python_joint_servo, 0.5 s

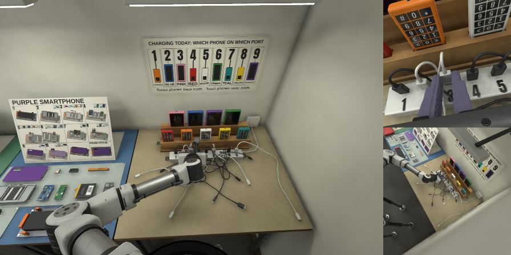R joints -63 67 115 118 -3 -63 -81, 785 -27 51, 82 0 -58, 0 -100 0, 15. Torso joints 688. Base. Head -3 44. Camera 251 -4 723, 72 -3 -69, -5 -100 0
arm.servo_j([-1.097, 1.161, 1.999, 2.062, -0.049, -1.104, -1.418])
arm.gripper.move(0.015)
torso.move(0.688)
base.move(0.000, 0.000, 0.000)
head.move(-0.047, 0.767)

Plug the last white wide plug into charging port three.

arm.servo_j([-1.093, 1.149, 2.009, 2.041, -0.046, -1.093, -1.419])
arm.gripper.move(0.000)
